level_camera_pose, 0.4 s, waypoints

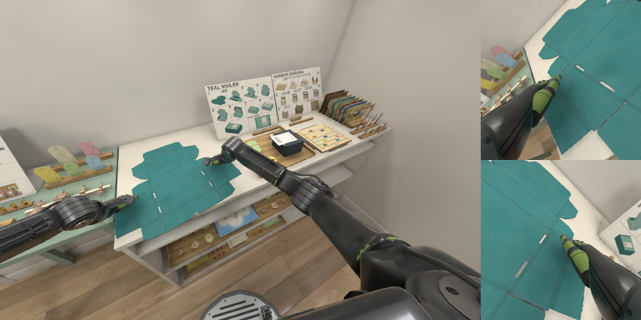R -83 564 505, 6 99 -9, -54 11 83, 29, tips 56 104 75, 26 142 100, 5 154 101, -18 145 97, -40 123 85. L -412 563 275, 5 99 -11, 39 -11 -91, 29, tips 56 -104 75, 26 -141 101, 5 -154 101, -17 -145 97, -40 -123 85. Base. Camera 1404, 0 69 73, 100 0 0
R479641376506599491446511583029t500500500i500500500m500500500r500500500l500500500 L397641319505599489539489409029t500500500i500500500m500500500r500500500l500500500 B500500500

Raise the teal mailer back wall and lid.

R483642371507599490446512583028i501503495m500498502 L399641316505599489539488409029i501496494m499500501
